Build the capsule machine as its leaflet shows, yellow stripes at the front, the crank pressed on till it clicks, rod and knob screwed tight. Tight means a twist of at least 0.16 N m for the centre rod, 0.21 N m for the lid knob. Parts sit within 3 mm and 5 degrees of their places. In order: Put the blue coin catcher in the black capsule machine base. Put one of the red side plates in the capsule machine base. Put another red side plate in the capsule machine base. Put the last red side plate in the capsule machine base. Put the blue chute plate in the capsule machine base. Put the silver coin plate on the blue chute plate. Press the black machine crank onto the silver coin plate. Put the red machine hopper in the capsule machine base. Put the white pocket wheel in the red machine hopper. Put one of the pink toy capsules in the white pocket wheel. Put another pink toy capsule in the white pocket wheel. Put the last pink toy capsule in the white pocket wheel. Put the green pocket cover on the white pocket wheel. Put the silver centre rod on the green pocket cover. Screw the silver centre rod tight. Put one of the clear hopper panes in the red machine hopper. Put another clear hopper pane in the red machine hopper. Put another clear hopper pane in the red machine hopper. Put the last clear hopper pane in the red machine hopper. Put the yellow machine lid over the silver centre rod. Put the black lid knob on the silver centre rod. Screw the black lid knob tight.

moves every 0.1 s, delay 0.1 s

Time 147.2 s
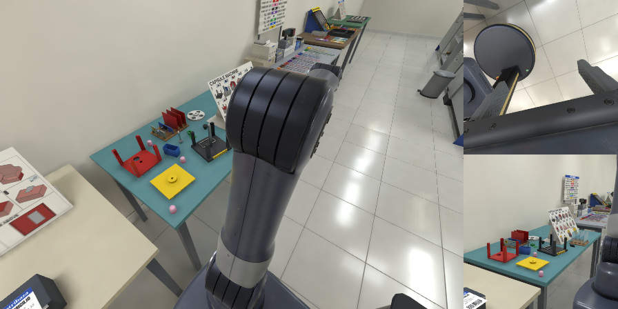C543 R554603367500600501567500574110e510527296

hold
R500497500
R500490500e500491500
R500482500e500482500
R499477500e500478500
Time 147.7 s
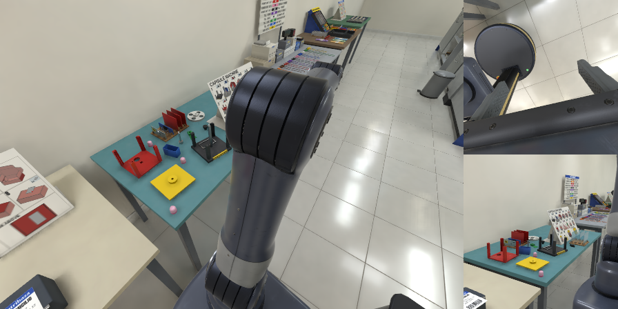C543 R555603367500600501567500574110e510528296

R499474500e499479499
R500478500e500480499
R500480499e500480500
R499484499e500480501
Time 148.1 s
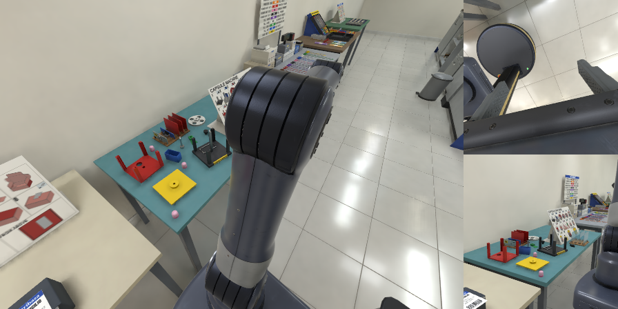C543 R555602367500600501567499574110e510528296

R499491500e501485501
hold
R500500500
hold
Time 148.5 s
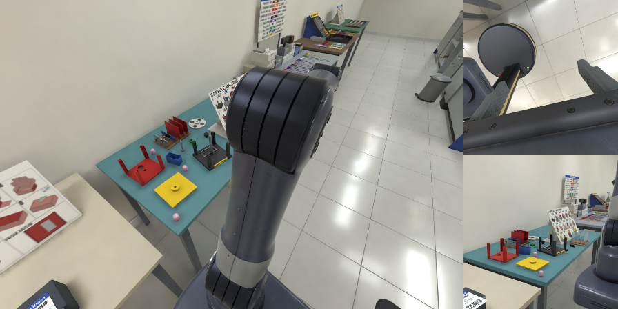C543 R554604367500600501567500574110e510527296

hold
hold
B501498500
B503492501
B506485502
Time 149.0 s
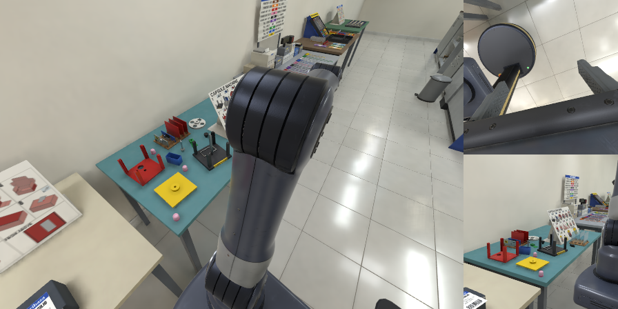C543 R555603367500600501567499574110e510527296

B508478502
B510471503
B513465504
B516459505
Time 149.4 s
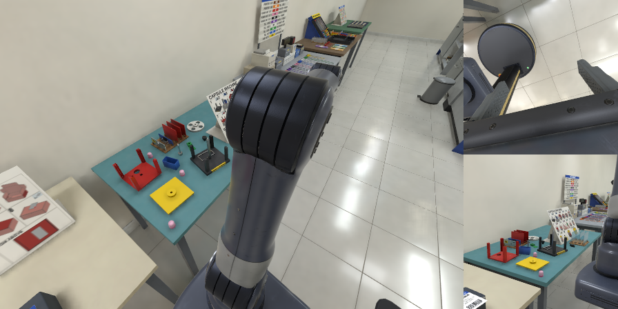C543 R555603367500600501567499574110e510527297

B518453505
B519449506
B520445506
B522441507
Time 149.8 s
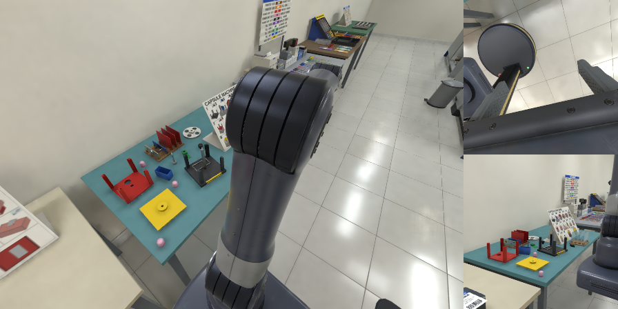C543 R554603367500600501567500574110e509527293

B524437507
B525435507
B525435507
B525434508
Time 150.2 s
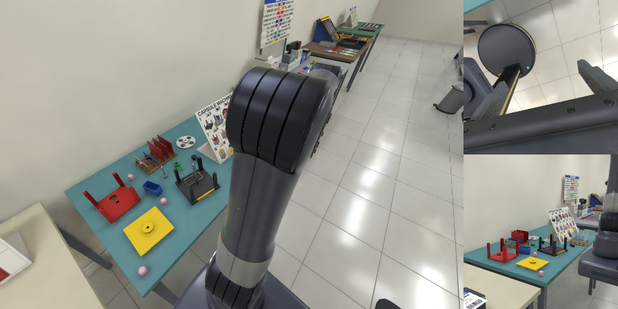C543 R554603367500600501567500574110e510527296

B524435508
B524436507
B524437507
B523438507
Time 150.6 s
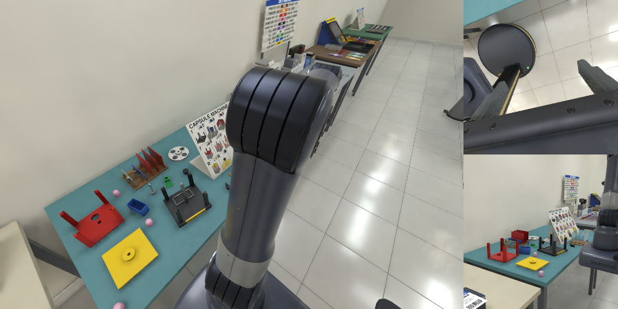C543 R554603367500600501567500574110e509527293

B521443506
B520448506
B519451506
B516456505
